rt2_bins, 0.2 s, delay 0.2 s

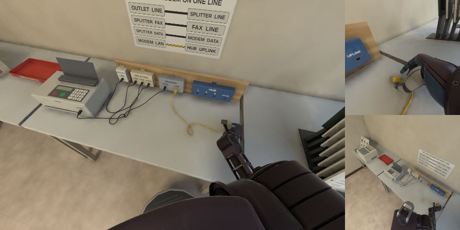R 375 -428 29, 74 -16 -66, -22 -98 0, 15, tips 13 20 104, 13 59 105, 5 37 62, -8 34 56, -18 33 50. Base. Head -19 55. Camera 118 -26 655, 54 -18 -82, -32 -95 0

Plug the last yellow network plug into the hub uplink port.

0 129 128 124 128 128 128 207 128 128 128 128 128 128 128 128 128 128 128 128 128 128 128 128 128 128 128 128
